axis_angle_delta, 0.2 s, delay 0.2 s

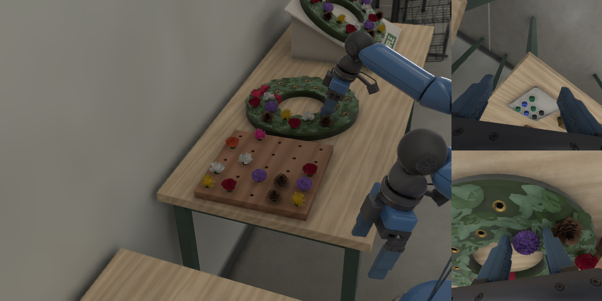R 374 -507 789, 31 -14 -94, 41 91 0, 46. L 453 137 887, 30 0 -95, 0 100 0, 94. Base. Camera 716 800 1618, -2 -81 -58, -99 8 -7

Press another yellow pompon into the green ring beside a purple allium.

right position: 2.1 4.9 4.5; rotation: 0.41 0.69 0.60 0.8
left position: 0.0 0.0 0.0
base: 0.0 0.0 0.0
